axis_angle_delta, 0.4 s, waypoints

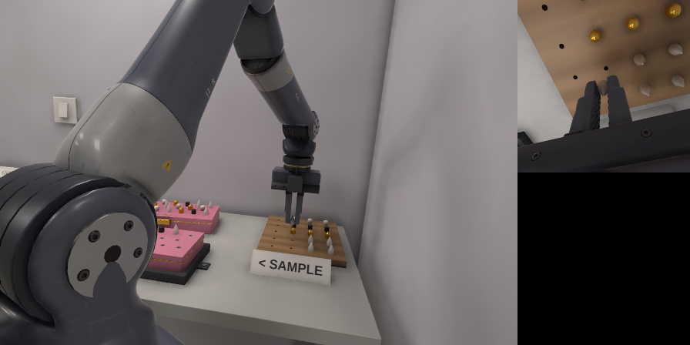R 564 23 935, 1 0 -100, 40 -92 0, 11. Base. Camera -51 -260 1174, 83 52 -19, 54 -84 6

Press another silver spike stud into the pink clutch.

position: -6.2 4.9 3.0; rotation: 0.67 0.70 0.26 0.2; gripper: 0.0
base: 0.1 0.0 0.0
